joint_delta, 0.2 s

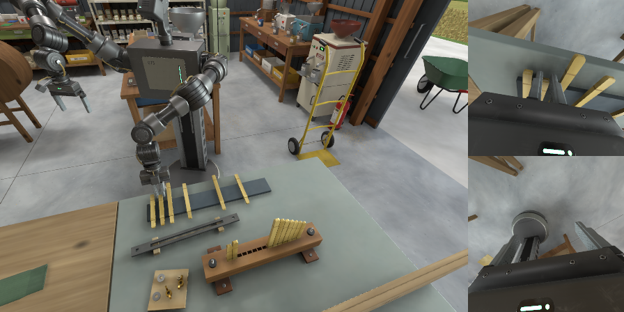R joints -24 144 28 128 -51 32 165, 409 -333 270, 0 0 -100, 0 -100 0, 110. L joints 96 -1 -124 68 -61 1 5, 650 88 23, 27 11 -96, -39 92 0, 15. Torso joints 709. Base. Camera 1182 439 769, -74 -5 -67, -9 100 3

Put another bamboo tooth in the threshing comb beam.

R501500500501500500501500 L518509511518486501514485 B500500500
